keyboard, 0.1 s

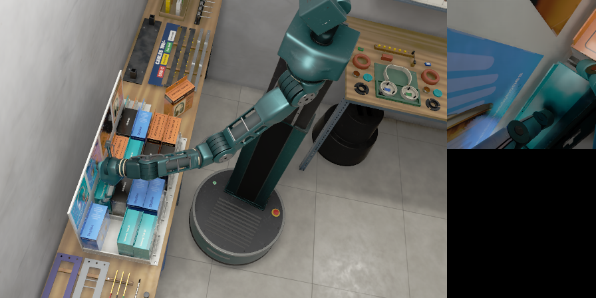R -232 1425 689, -53 85 7, 84 53 -12, 116, tips 0 35 135, 70 41 152, -71 41 151. Base. Camera 1594, 13 85 51, 99 -15 0

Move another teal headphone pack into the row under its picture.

> x6 index -2 -1 0
